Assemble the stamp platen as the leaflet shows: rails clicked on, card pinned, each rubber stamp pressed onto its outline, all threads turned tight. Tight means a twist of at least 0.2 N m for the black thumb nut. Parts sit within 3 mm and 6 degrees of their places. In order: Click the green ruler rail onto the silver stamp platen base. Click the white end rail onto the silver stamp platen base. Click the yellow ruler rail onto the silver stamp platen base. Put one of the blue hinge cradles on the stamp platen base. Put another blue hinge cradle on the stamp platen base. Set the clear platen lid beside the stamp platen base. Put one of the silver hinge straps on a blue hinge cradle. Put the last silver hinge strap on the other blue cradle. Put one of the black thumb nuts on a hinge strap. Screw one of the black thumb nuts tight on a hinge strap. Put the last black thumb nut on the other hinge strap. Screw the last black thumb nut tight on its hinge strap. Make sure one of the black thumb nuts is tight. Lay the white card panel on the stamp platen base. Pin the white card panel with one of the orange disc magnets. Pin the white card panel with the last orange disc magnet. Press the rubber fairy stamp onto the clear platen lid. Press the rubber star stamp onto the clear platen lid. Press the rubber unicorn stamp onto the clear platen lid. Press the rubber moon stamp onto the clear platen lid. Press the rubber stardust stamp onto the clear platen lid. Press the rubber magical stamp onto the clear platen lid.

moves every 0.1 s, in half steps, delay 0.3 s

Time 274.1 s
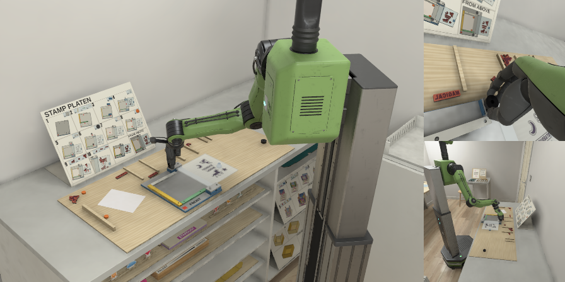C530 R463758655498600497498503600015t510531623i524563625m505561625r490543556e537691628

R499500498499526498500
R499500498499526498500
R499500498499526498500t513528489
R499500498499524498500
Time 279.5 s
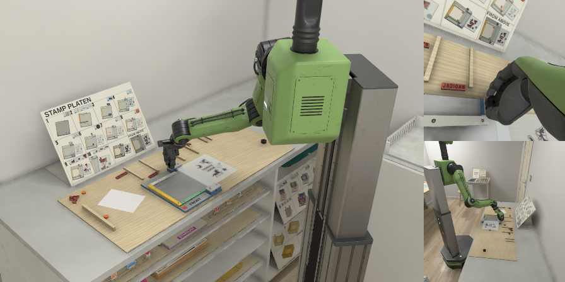C530 R463758655500600500469500595017t512531624i524561625m507564625r490542557e542689631

R501500502498526501500t510528489m498484493
R501500502498526501500
R500500500498526499500
R501500502498526499500
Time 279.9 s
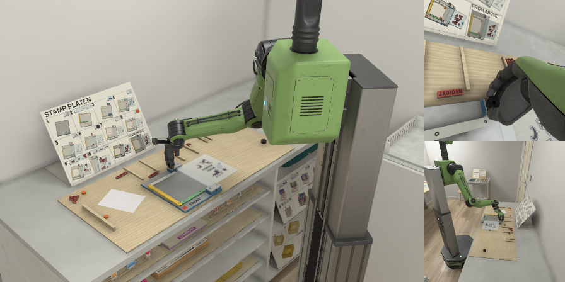C530 R462758655498600498488502599017t510531624i525561625m507564625r490543556e539690629

R502500501498526499500
R502500501499526498500
R501500502499524498500
R501500502499524498500
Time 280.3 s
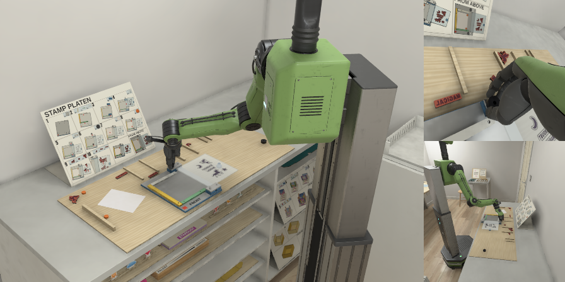C530 R462758655498600497509504600016t513531624i525560624m505564625r490543556e534691627

R501500502499526498500t510528489
R501500502499526496500
R501500502499526496500
R501500502499524498500
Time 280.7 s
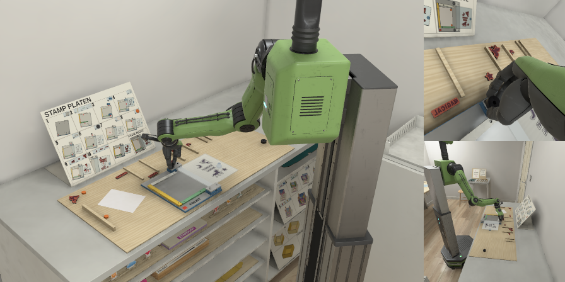C530 R462758655498600496524504597016t511531624i525560624m505564625r490543556e529691625

R501500502499516498500t512529488
hold
hold
Rt498522490m500483491
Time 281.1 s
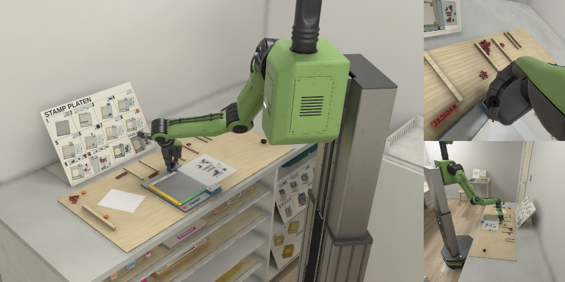C530 R462758655500600496539504592015t516531624i524559624m505564626r490543556e524691623

Rt492512495i498492497m500486494
hold
R501496496500500500500i499492497m500487495
Rt492509497i499490497
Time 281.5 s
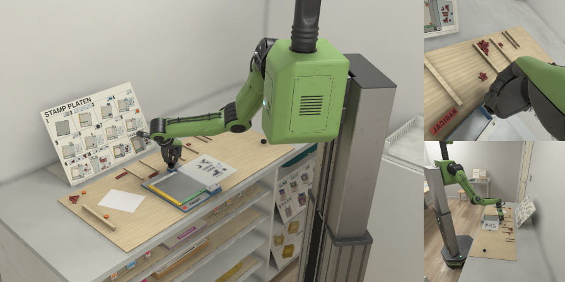C530 R462758657500600496540504592000t527550617i523555623m505559624r490543556e523691623

Rt492509496m500487494
R500498494t492510496i498488496m500487494
Rt495510496m500486494
Rt494504499i498492497m500491496r500500501
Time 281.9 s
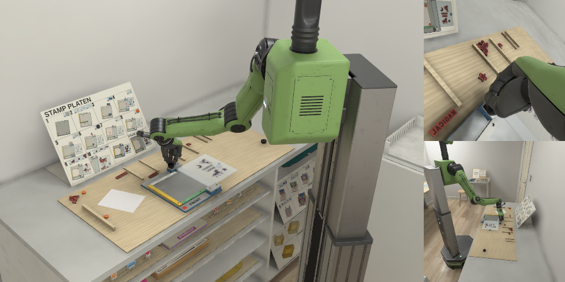C530 R462758657500600497540503591000t527551618i523557625m505558625r490543556e523691623

Rt491489504i500502500m501501499r500499505
Rt489474506i500512501m501510500r500497507
Rt489471506i501513501m501512500r500499506
Rt486468506m500511501r500499505
Rt485470504i500503500m500504500r500500504
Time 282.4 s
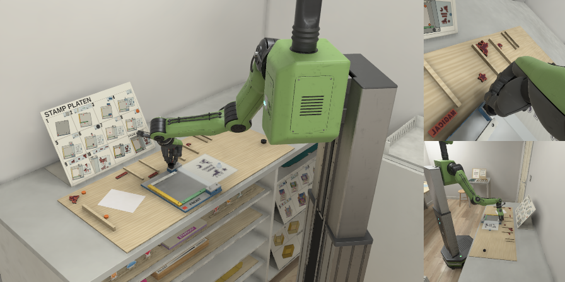C530 R462758658500600497540503591002t525546619i523564626m506563625r490540562e523691624

Rt488481500
Rt499501500r500500501
R500498500500500500500t504509500
R501492496
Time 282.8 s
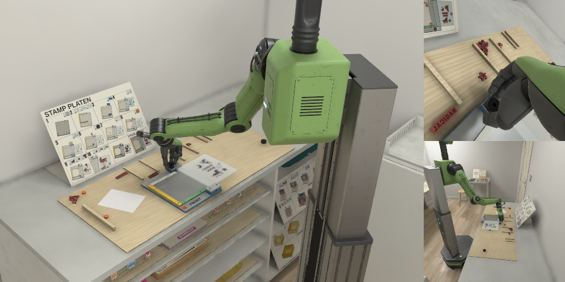C530 R462758656500600497540503592041t511514624i524570626m506570625r490540566e523691623

R502480493502500499500
R501468496504500499500t501502500
R500476500
R500490500
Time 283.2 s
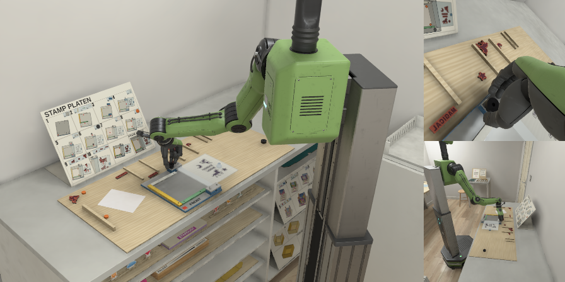C530 R462756655500600497540503592032t514523624i523570626m507570625r490540566e524691624

hold
hold
hold
hold
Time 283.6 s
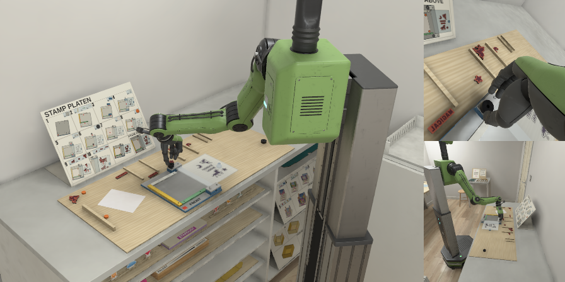C530 R462753655501600498540501592032t515523624i523570626m507570625r490540566e525690625

hold
R498498501
hold
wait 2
B497500497
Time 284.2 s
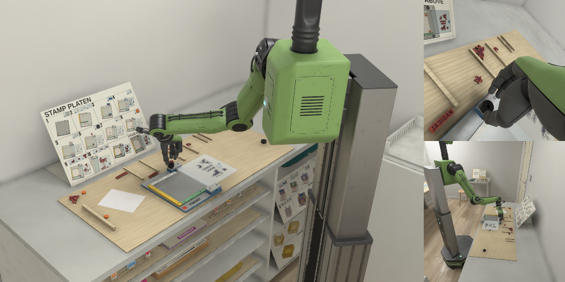C530 R462753655501600498540501592032t515523624i523570626m507570625r490540566e524690625

B487500486
B471501469
R509498502501500502500 B458502453
B451503447
B452502449
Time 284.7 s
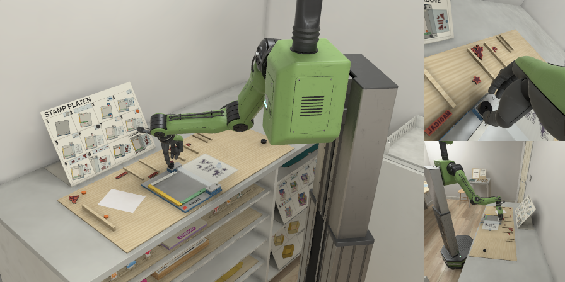C530 R467753658501600498542501591032t515523624i523570626m507570625r490540566e534690627

B459502458
B474501472
hold
R492502500
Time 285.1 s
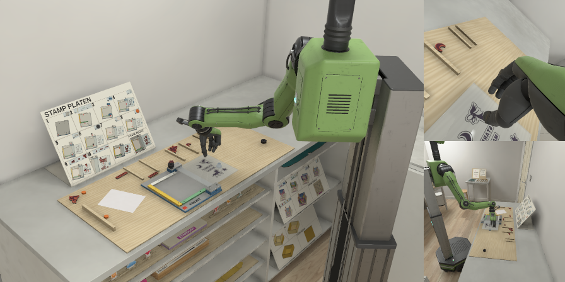C530 R509752673500600498555502583032t515523624i523570626m507570625r490540566e567690632

R492502500
hold
hold
hold
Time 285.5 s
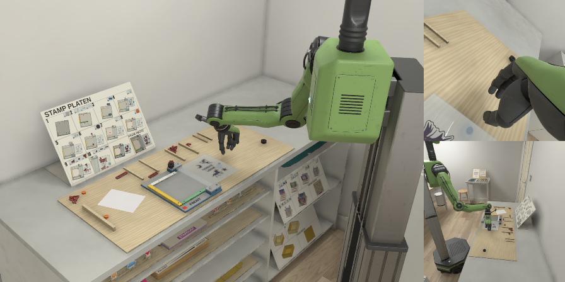C530 R516753675500600498558501581032t515523624i523570626m507570625r490540566e571690632

hold
hold
B500500498
B500500487
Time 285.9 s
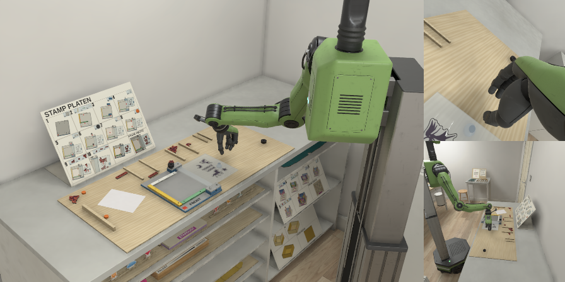C530 R516752675500600498558501581032t515523624i523570626m507570625r490540566e571690632

B500500469
R502500501 B500500452
B500500442
B500500439
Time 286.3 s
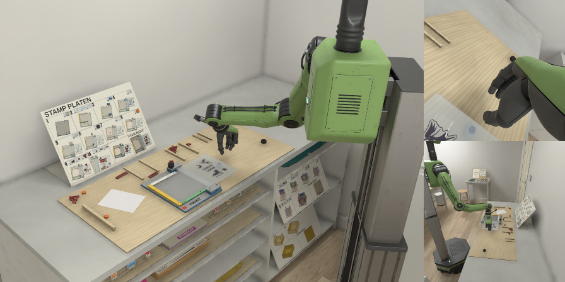C530 R519753677500600499560501580032t515523624i523570626m507570625r490540566e575690633

B500500444
R499500498 B500500457
B500500474
hold
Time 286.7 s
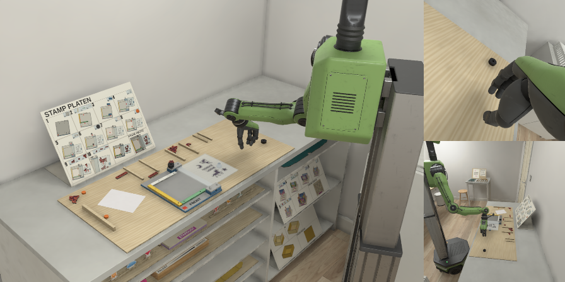C530 R544753689500600499573501568032t515523624i523570626m507570625r490540566e591690636

R498498499
R498498499
hold
hold
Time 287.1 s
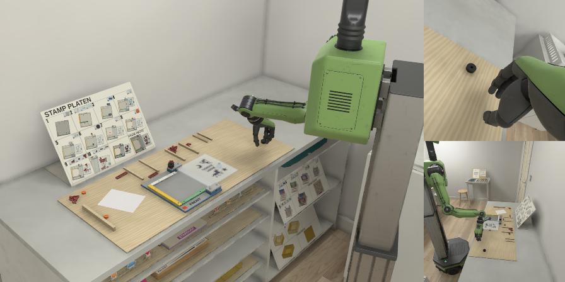C530 R554753692499600499577501563032t515523624i523570626m507570625r490540566e596690636

hold
R507502517501490498500t500499500m500501500
R515504537501480498500
R523504554503472495500
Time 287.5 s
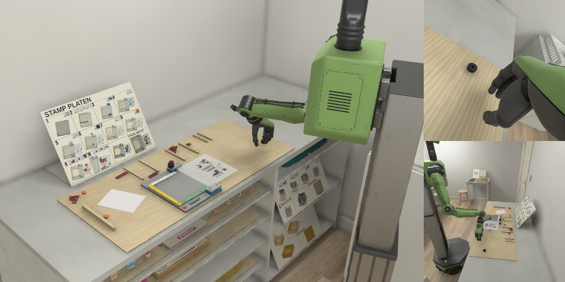C530 R554753691499600499577501564032t515523624i523570626m507570625r490540566e596690636

R528504563504466493500
R529500569504464493500
R529496569506464490500
R526494555506468492500
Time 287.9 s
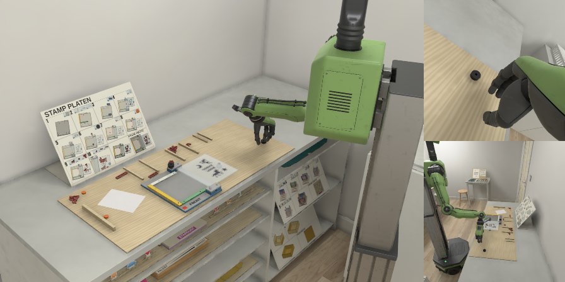C530 R558753700503600500566498575033t515523624i523570626m507571625r490540566e599688639

R519494540505476495500
R512496522503488495500
hold
R500498500
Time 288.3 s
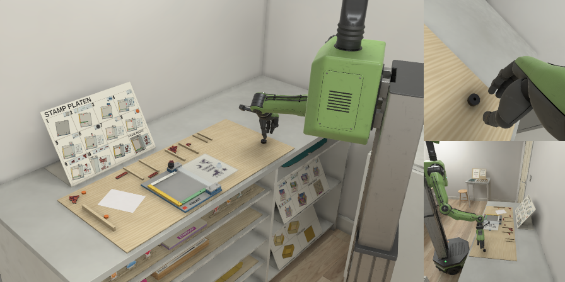C530 R564753714508600504545492589033t515523624i523570626m507571625r490540566e603684643

hold
R500502500501500502500
R492516502497498503500
R483530505495496505500
